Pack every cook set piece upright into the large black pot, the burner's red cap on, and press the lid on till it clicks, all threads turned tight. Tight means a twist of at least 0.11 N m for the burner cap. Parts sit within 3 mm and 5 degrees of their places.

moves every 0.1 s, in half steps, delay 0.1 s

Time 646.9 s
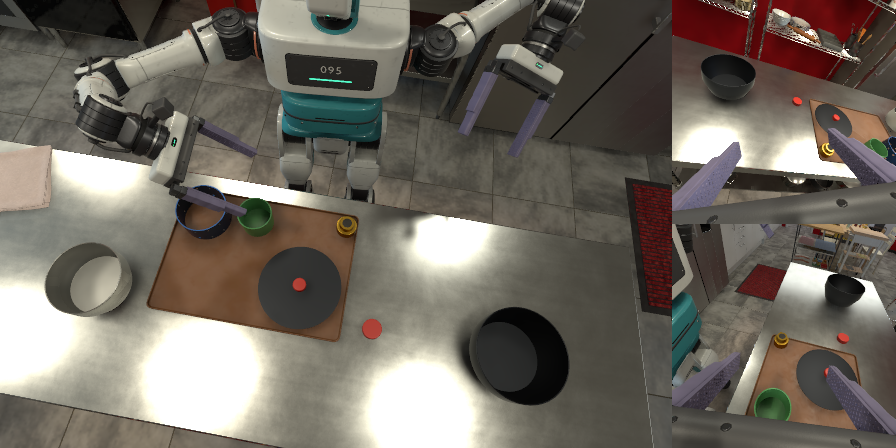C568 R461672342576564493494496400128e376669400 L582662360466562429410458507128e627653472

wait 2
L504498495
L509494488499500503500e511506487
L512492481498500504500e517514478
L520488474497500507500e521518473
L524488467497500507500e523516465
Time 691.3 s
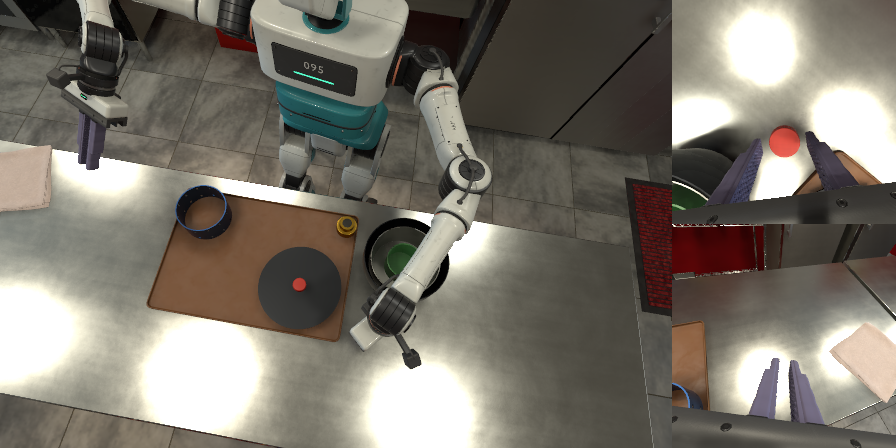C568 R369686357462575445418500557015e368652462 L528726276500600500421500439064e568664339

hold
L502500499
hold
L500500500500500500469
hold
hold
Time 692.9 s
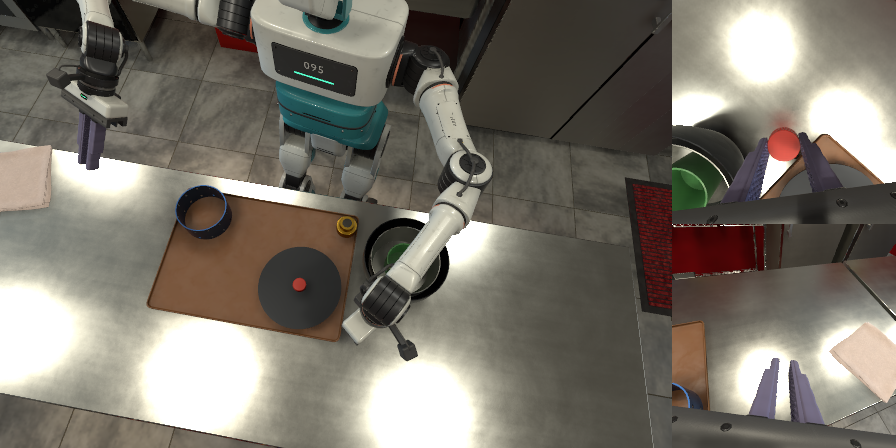C568 R369686357462575445418500557015e368652462 L521712281500600500426500433044e565657340

L438454560500478500500
L446460570500476500500
L460468582503476501500
L477476593503476501500
L491484598503476501500
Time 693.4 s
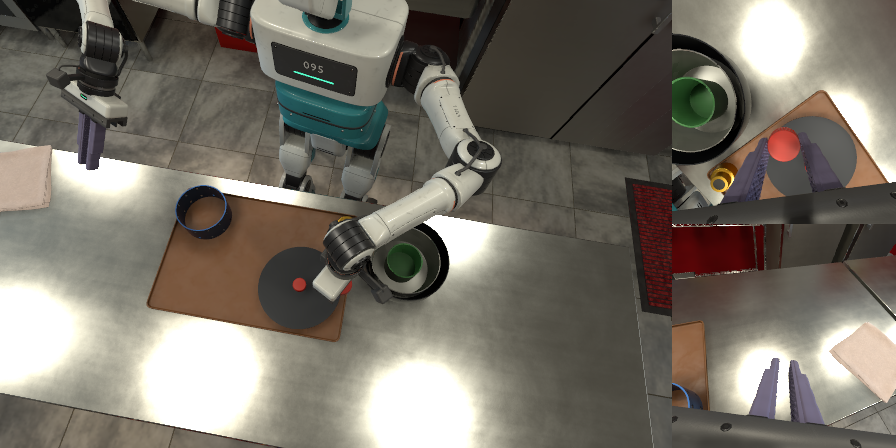C568 R368686357462575445418500557015e368652462 L508701302500600499443500418044e570650342

L501490599503476501500
L510494599503478501500
L515496598503480501500
L519500594503482501500
L519502582504484500500e535492516
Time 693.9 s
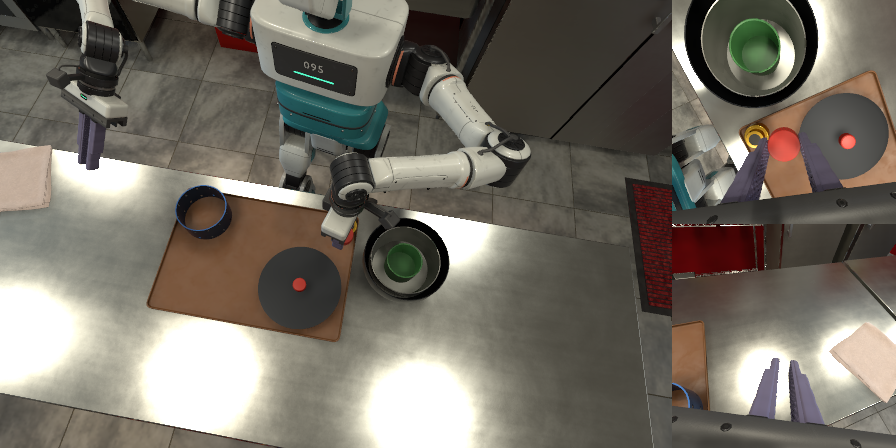C568 R369686357462575445418500557015e368652462 L511700326500600499459499409044e580649345

L513500560504488500500
L509500539503492501500
L505502520
hold
L500500500502500499500
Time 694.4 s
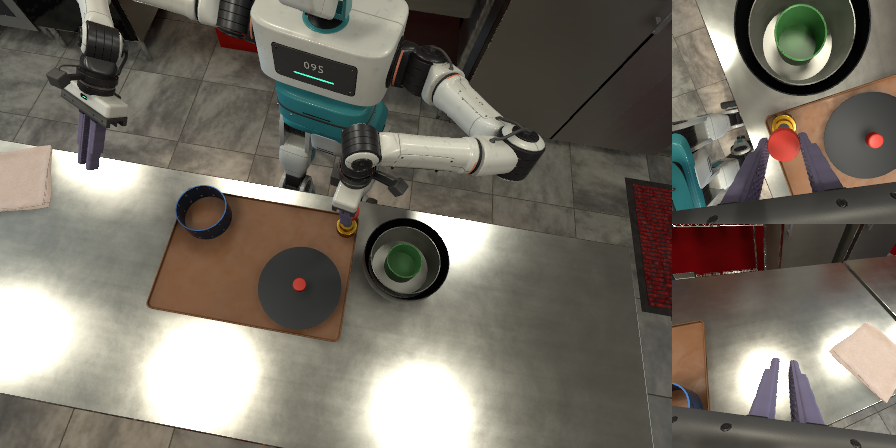C568 R369686357462575445418500557015e368652462 L514700338500600500467500406044e587648347

hold
L499502498
L499516498500496500500
L500530500500490500500
L500546500500484500500
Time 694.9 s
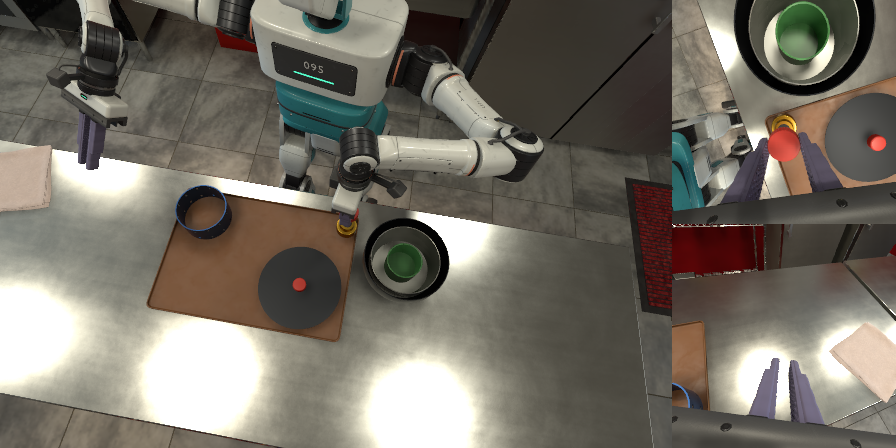C568 R369686357462575445418500557015e368652462 L513703338500600501470501404044e587649347

L499558498500482500500
L499554498500486500500
L500542500
L498530501498498501500
L498520501
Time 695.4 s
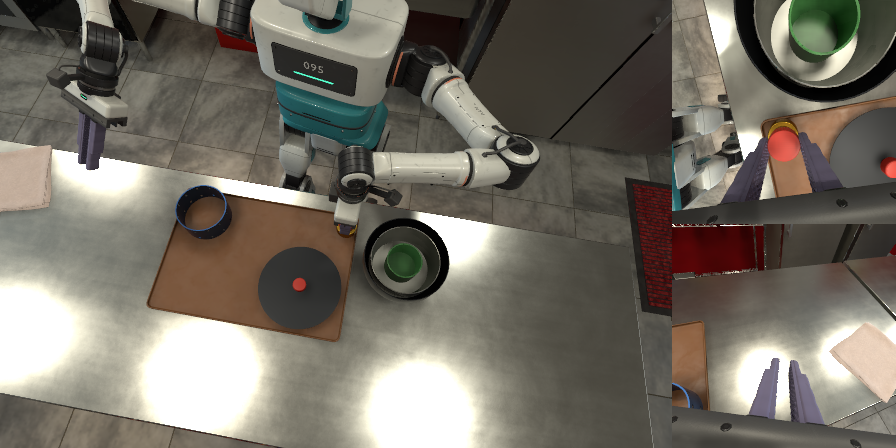C568 R369686357462575445418500557015e368652462 L513716338500600501480501402044e587655346

L500516500
L500516500
L500508500
L500506500
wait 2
L500510500500546500500
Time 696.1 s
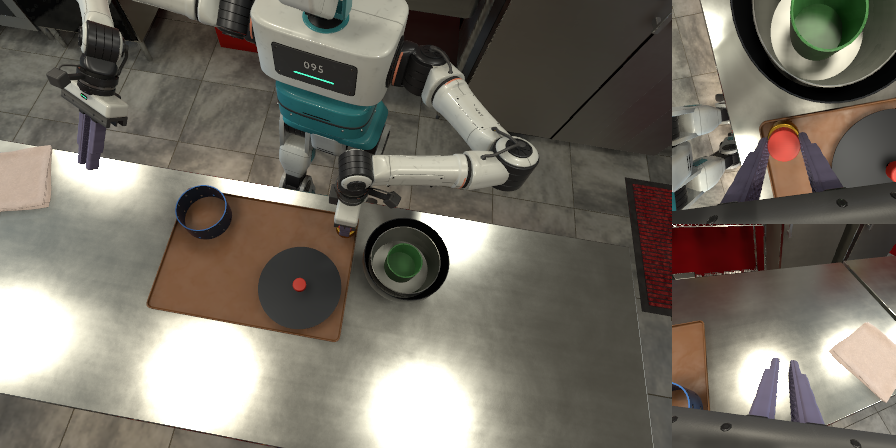C568 R369686357462575445418500557015e368652462 L513718338500600500480500402044e588656346

L500512500500592500500
L500514500500608500500e499508498
L500514500500608500500
L500514500501608502500
L500514500501610502500
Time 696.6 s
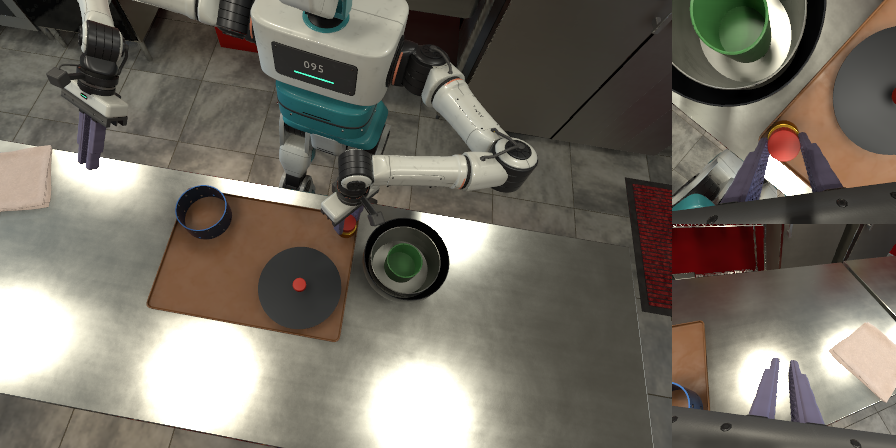C568 R369686357462574445418500557015e368652462 L513719338500600500413500451044e588658346

L500514500500610500500
L500514500500610500500
L500514500501610502500e503506501
L500514500501608502500e500508500
L500514500500608500500e499512498
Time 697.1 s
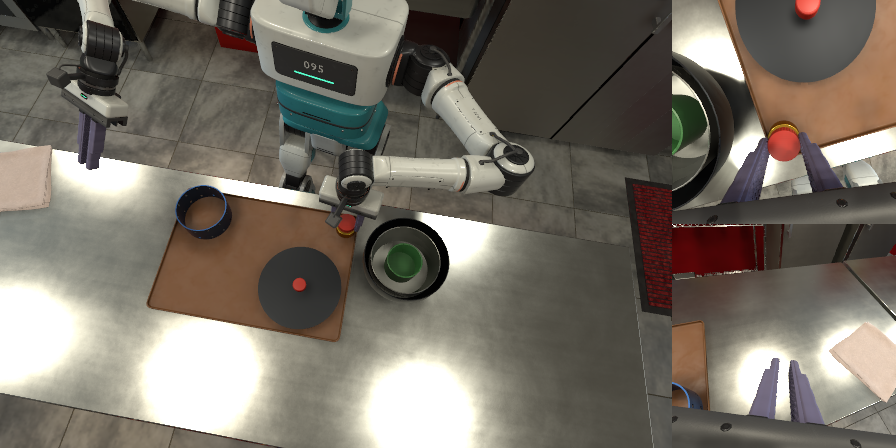C568 R369686357462575445418500557015e368652462 L513719338500600500414500550044e588660345

L500514500502610499500
L500514500503610501500
L500514500501610502500
L500514500501610502500
L500514500502610499500
